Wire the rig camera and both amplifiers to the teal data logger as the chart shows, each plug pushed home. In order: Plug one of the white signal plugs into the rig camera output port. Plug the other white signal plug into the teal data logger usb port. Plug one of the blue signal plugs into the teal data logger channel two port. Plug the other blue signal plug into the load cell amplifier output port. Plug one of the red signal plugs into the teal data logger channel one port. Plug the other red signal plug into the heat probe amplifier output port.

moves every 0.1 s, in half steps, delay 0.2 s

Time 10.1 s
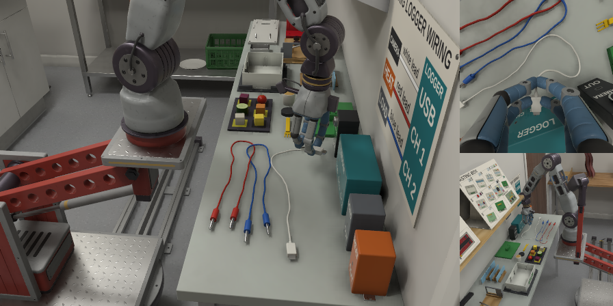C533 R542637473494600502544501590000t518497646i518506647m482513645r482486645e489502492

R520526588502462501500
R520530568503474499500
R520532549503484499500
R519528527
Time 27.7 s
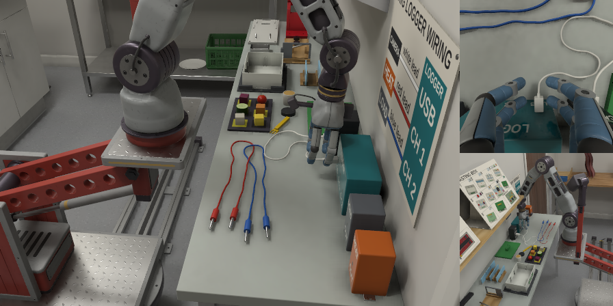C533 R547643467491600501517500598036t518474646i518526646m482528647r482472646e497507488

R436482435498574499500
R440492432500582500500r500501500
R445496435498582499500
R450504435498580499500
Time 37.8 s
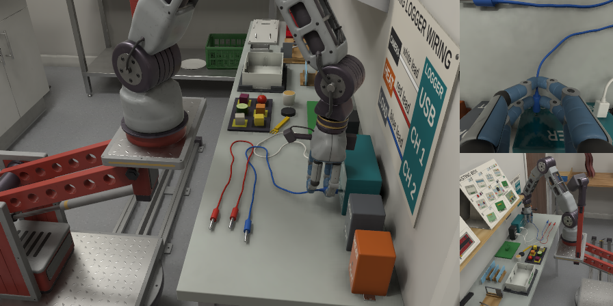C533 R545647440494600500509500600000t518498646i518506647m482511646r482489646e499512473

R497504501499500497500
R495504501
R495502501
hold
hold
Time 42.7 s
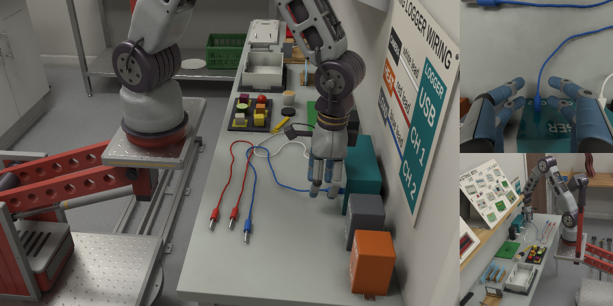C533 R543643439496600501515499599040t518473647i518529646m482528647r482471646e495509474

R432482481500582500500
R433490479502586501500i500499500
R435496480502586501500
R438502479500586500500
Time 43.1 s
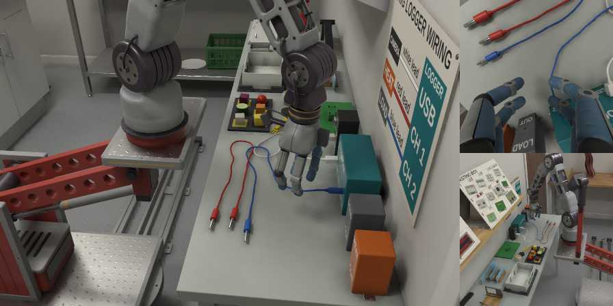C533 R529639435498600503566499575038t518473646i518527646m482528646r482473646e484504475

R441506479500584500500
R442510480502576501500
R447514480501568503500
R453518481499556502500
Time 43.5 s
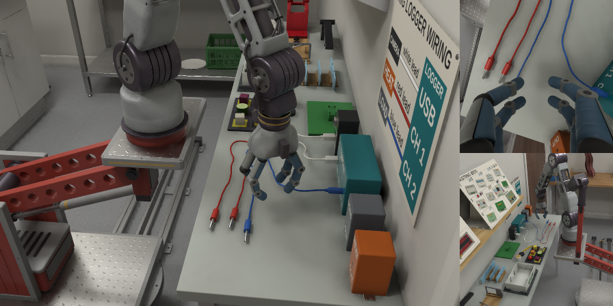C533 R516640431500600505597499523038t518473646i518527647m482527646r482473646e478503473

R463522485500544500500
R473524491500530500500
R485524494499516502500
R494514499
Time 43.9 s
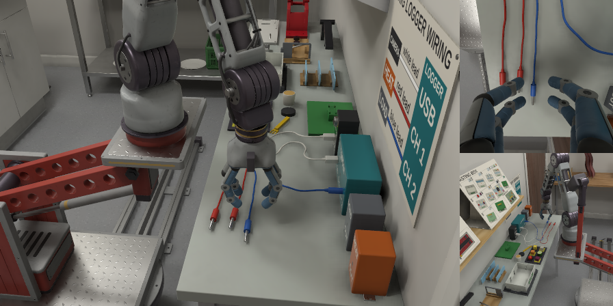C533 R507644428502600505599499488038t518473646i518527647m482527646r482473646e475504469

hold
hold
hold
hold
hold
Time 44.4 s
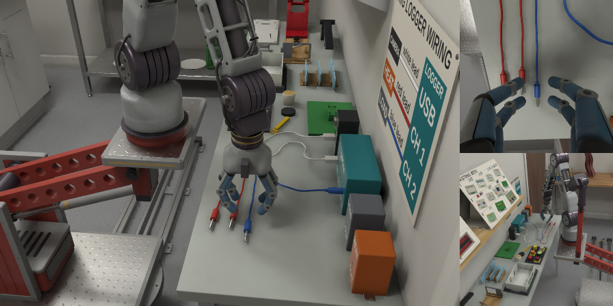C533 R507646428501600504599500486038t518473646i518527647m482527646r482473646e476504468

hold
R504508509t500503500i500496500m500497500r500503500
R509518517t500505500i500495500m500495500r500504500
R509528519i500495500
R508534514t500504500i500495500m500495500r500504500
R504536509t500504500i500495500m500495500r500504500
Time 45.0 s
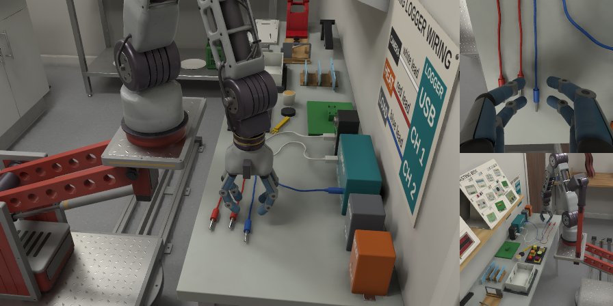C533 R508649430501600504599500486030t518477646i518523647m482524646r482476646e479505467

R501530505r500504500
R501522503t500502499i500496499m500496499r500503499
R501516498t500508497i500487495m500488496r500512496
R495508492t500501500i500501500m500499500r500501500
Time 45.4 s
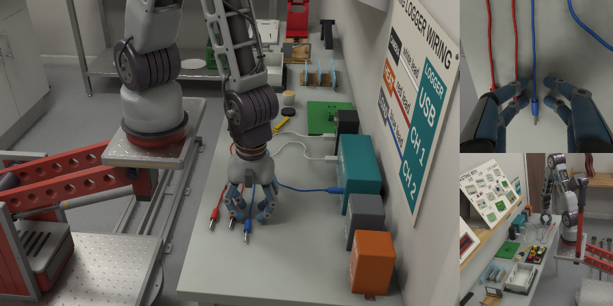C533 R508656432501600504599500486021t518481646i518518647m482519646r482480646e483508463

R491502488t500503500i500495499m500495499r500504499
R493502484t500496502i500506502m500506502r500495502
R497504485m500506502r500496502
R499502490m500507503r500495503
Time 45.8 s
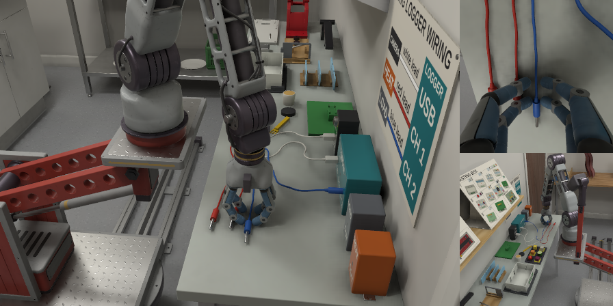C533 R507657430501600504599500486013t518484646i518514645m482514645r482485644e482509461

Ri500503501m500507503r500495503
Rr500495503
Rm500507502r500494502
R499506497r500494502
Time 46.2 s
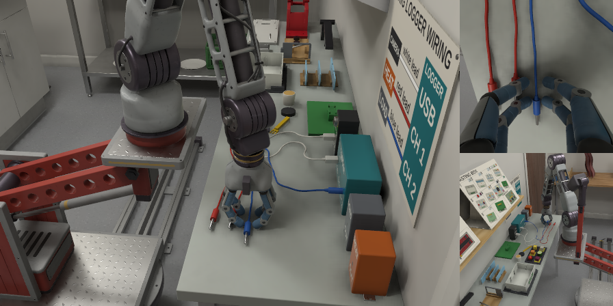C533 R507657428501600504599500486020t518482647i518518646m482517646r482484646e482509461

R498506492m500507502r500493502
R497506485
Rr500493502
hold
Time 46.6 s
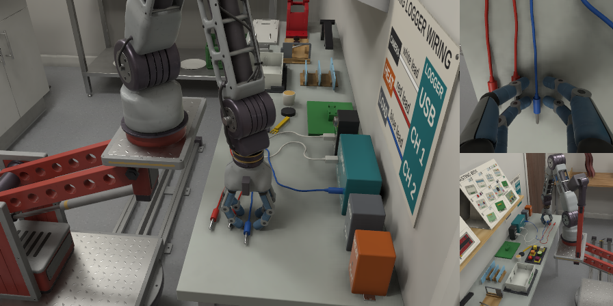C533 R507656427501600504599500486021t518482647i518518647m482519646r482482646e482510460

R501506498m500504502
hold
Rr500495502
Rt500503500i500497500m500499501r500501501
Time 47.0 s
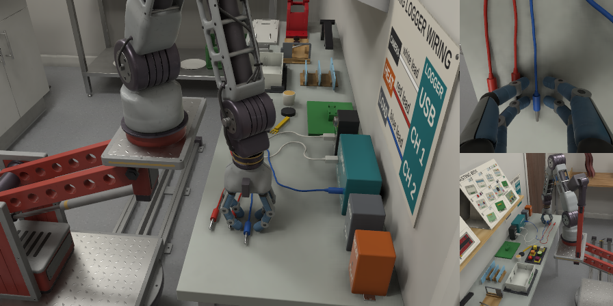C533 R507656426501600504599500486021t518482647i518518647m482519647r482481646e482510460

Rt500505500i500495500m500495500r500504500
Rt500505500r500505500
Rt500505500i500495500m500494500r500505500
Rt500505500i500495500m500495500r500505500
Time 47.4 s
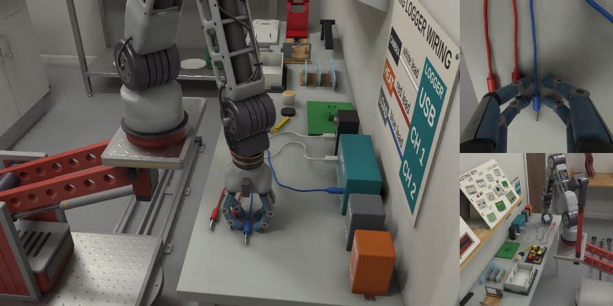C533 R507656426501600504599500486013t518486647i518515647m482517647r482483646e482510460

Rt500505500i500495500m500495500r500504500
Rt500505500i500495500m500495500r500505500
Rt500505500i500495500m500495500r500500501
Rt500505500i500495500m500499500r500499500
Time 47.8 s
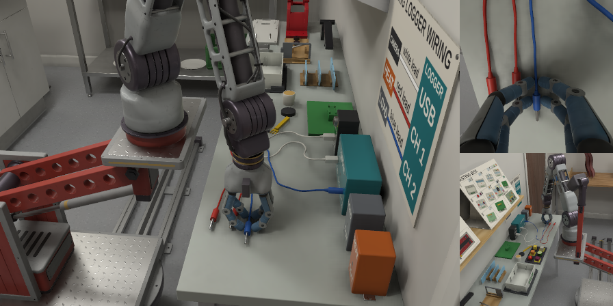C533 R507656426501600503599500487002t518492647i518510647m482514647r482486647e482510460

Rt500506500i500494500
R499506502503500499500t500507499i500493499
Rt500503499i500496499r500501500
Rt500508496i500489495m500492497r500508497
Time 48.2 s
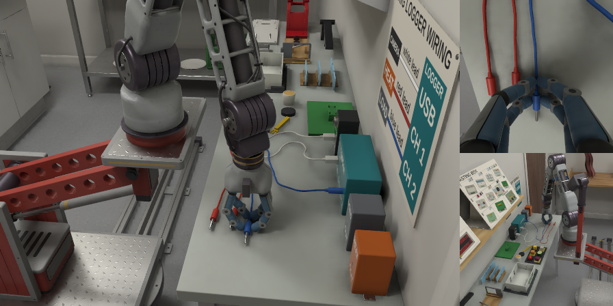C533 R507656426501600504599499487000t518494648i518508648m482514647r482485647e482510460

Rt500512494i500483492m500485495r500514495
Rt500515492i500479489m500481492r500518493
hold
hold
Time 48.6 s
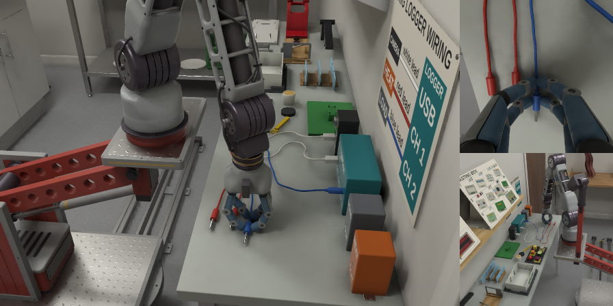C533 R507656426502600504599499487000t518495647i518507648m482512646r482488646e482510459

hold
R500488500
R500470500502496501500
R506454497500474500500
R514446492500448500500
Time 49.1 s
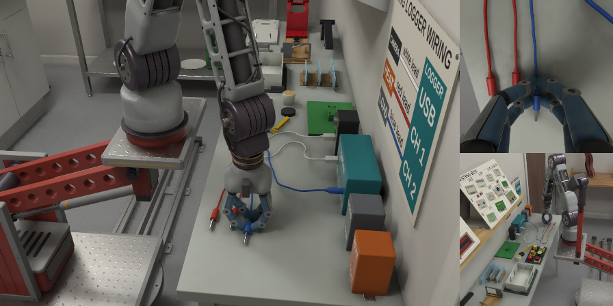C533 R507655426501600504599499487000t518496647i518507647m482512646r482488646e480508461

R526446487500430500500
R535454484502420501500
R543468479501416503500
R546480476499416502500
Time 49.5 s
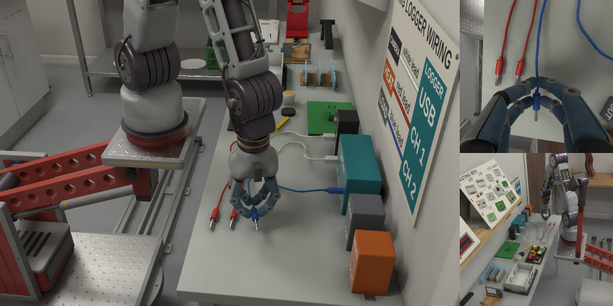C533 R511644424500600505596499527000t518496647i518507647m482512646r482488646e478505467

R550494478500416500500
R552504479500418500500
R550514483500424500500
R544518484500434500500
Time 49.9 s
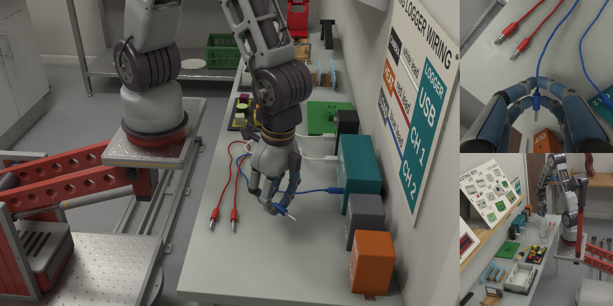C533 R521640419496600504562500578000t518496647i518507647m482512646r482488646e484508465

R539520488500446500500
R534522490499458502500
R526522495500474500500
R521518496498488499500
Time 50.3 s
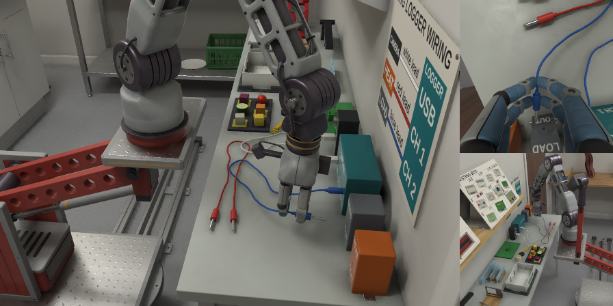C533 R530644416494600502521499598000t518496647i518507647m482512646r482488646e491512462

R511510497498496499500
hold
hold
hold
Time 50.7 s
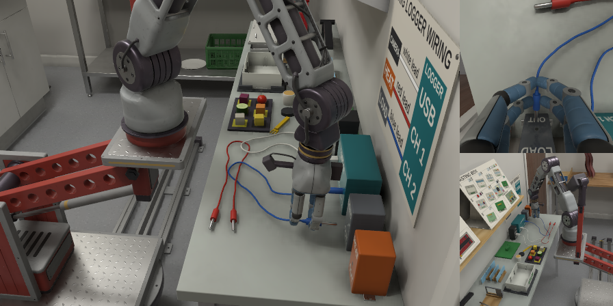C533 R534647415494600501512500599000t518496647i518507647m482512646r482488646e493514461

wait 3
R503500499500498500500t500520488i500470482m500472485r500527486
R505500499t500530480i500458469m500460473r500539474
R510500499500496500500t500531478i500456465m500458470r500541471
R510500499500496500500
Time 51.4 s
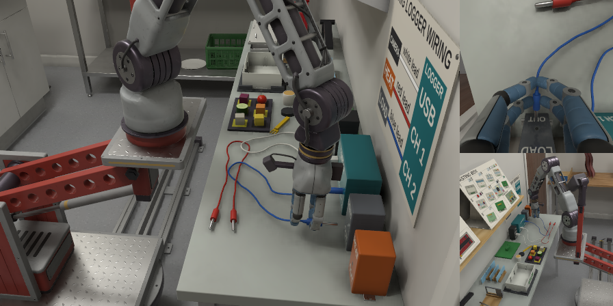C533 R534647415494600500511500599000t519496647i518506647m482512646r482489646e493514461

R510502499500496500500
R508502498500496500500
R511500497501496498500
R511498497
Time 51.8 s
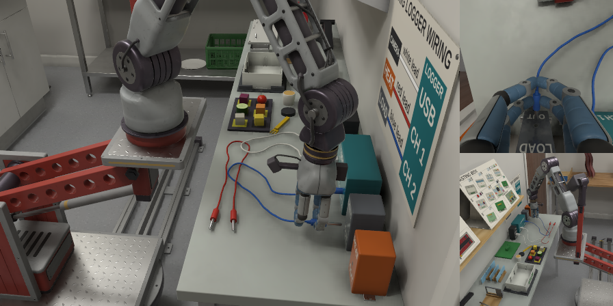C533 R536648415494600500508500600000t519496646i518506647m482511646r482489646e495515460

R510500499500500500500
R510500499
R512500500
R512500500
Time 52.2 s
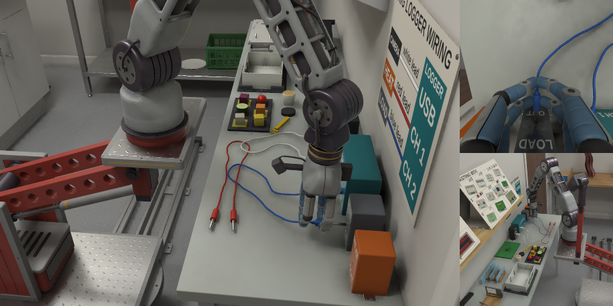C533 R538647414495600501507500600000t519497646i518506647m482511646r482489646e496516460

R512500500
R511500497
R511500497
R513500498
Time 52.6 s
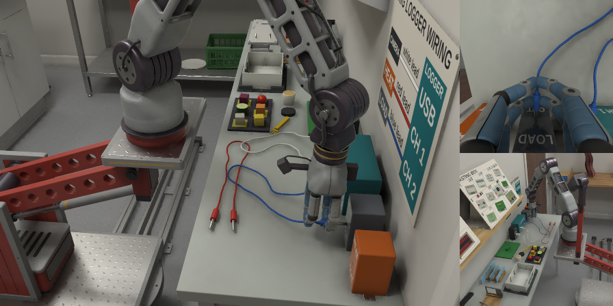C533 R541647414495600501507500600000t519497646i518506647m482511646r482489646e497517460

R514500499
R514502499
R514500499
R517500499
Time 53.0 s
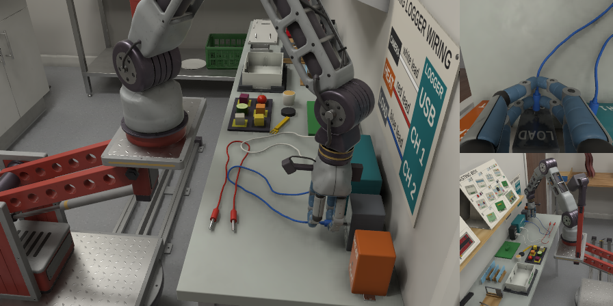C533 R543647414495600501507500600000t519497646i518506647m482511646r482489646e498517460

R520500498
R523500497
R523502497
R517502499
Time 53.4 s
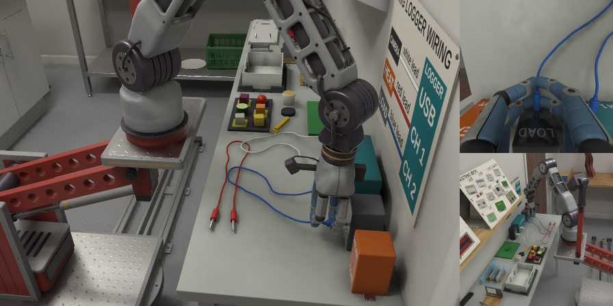C533 R545647414494600501507500600000t519497646i518506647m482511646r482489646e499518459

R514502499
R514502499
R515502497
R517502499
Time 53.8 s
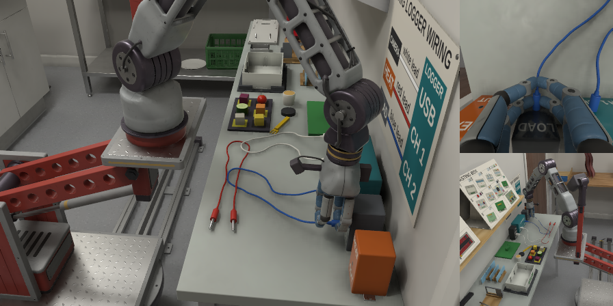C533 R546647413494600501507500600000t519497646i518506647m482511646r482489646e500519459

R520500498
R523500497
R524502498
R500502500
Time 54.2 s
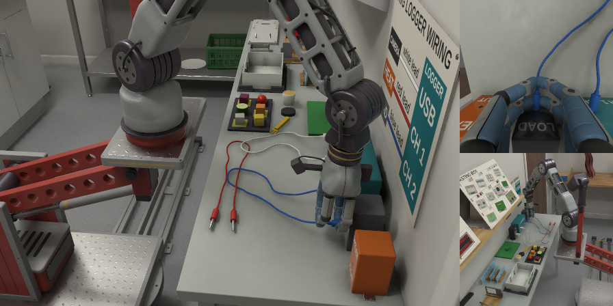C533 R546647413494600501507499600000t519497646i518506647m482511646r482489646e500519459

hold
R504502500500500500500
hold
hold
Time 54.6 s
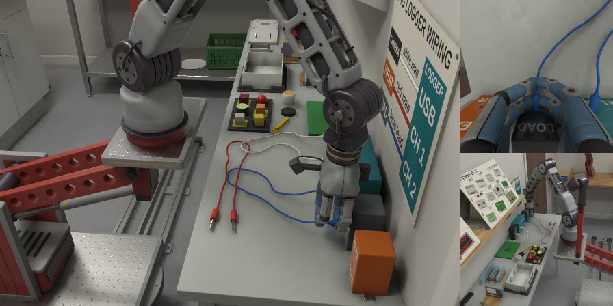C533 R546647413494600501507500600000t519497646i518506647m482511646r482489646e500519459

hold
R500502500
R497502501
hold
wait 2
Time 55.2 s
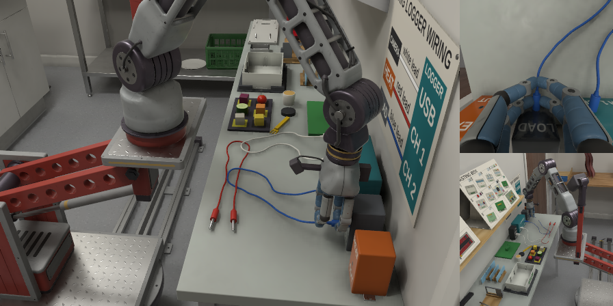C533 R546647413495600501508500600000t519497646i518506647m482511646r482489646e500518459

Rt500526482i500461471m500462475r500537476
R502502501t500508493i500482488m500481490r500518490
Rt500485499i500510498m500506499r500494499
R499500502t500479501i500521500m500516501r500485501
R487488502t500476501i500525501m500518501r500483501
R474476505500502500500t500486501i500521501r500485501
R451466515498520499500t500495500i500507500m500505500r500494500
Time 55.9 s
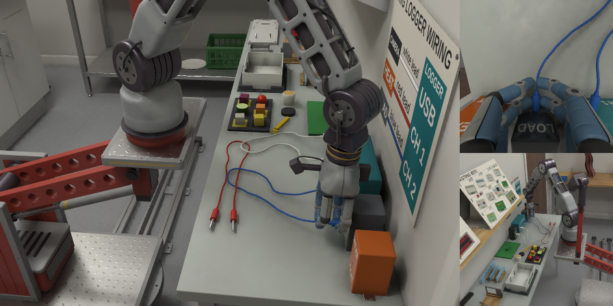C533 R545647414494600501507500600019t519481646i518517646m482519646r482481646e499518460

R431466527500542500500i500500501r500500501
R421470532501562498500t500501500r500502500
R421482532501576498500i500498500m500499500
R424488534500584500500r500501500
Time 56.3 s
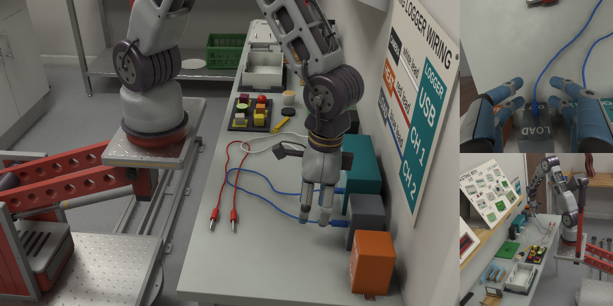C533 R534640418495600501528500596040t519472646i518529647m482528646r482472647e488509466

R429496534500584500500
R430502535500582500500
R430506535502580501500
R436510534502574501500
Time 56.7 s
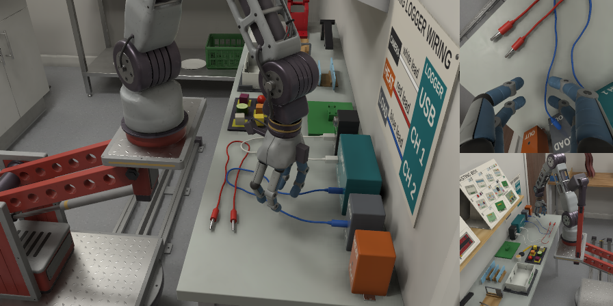C533 R518638425498600503578500562038t519473646i518527646m482527646r482473647e478503471

R442514531500566500500
R449518528500554500500
R455522525500542500500
R469524517500526500500
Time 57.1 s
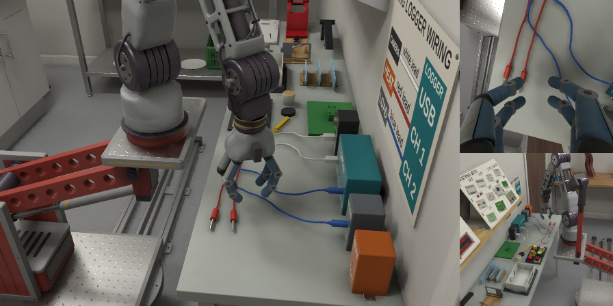C533 R504641433500600504599499514038t519473646i518527646m482527646r482473647e472501474

R483522509500512500500
R494514503
hold
hold
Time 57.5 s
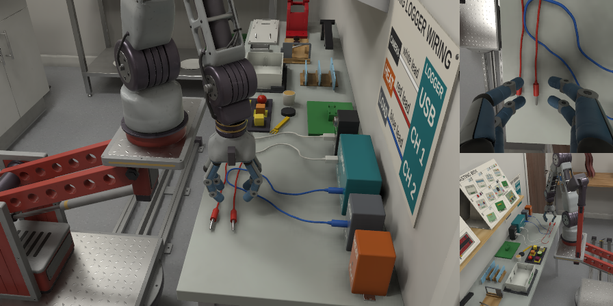C533 R499645436501600504600499497038t519473646i518527646m482527646r482473647e472501473

hold
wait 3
R502510501t500503500i500497500m500497500r500504500
R501520503t500504500i500495500m500495500r500505500
R501524503t500504500r500505500
